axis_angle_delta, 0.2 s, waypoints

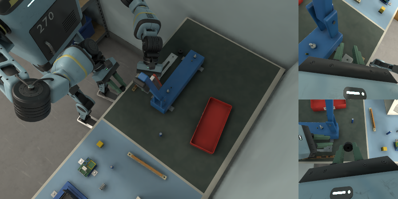R 428 -98 176, 69 -12 -71, 2 -98 18, 26. L 504 -11 74, 21 -68 -70, -96 -29 0, 28. Base. Camera 760 -395 1055, -21 32 -92, 88 47 -4

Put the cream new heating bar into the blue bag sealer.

right position: 0.0 0.0 0.0; gripper: 0.0
left position: 0.0 0.0 0.0
base: -0.3 -2.6 1.2
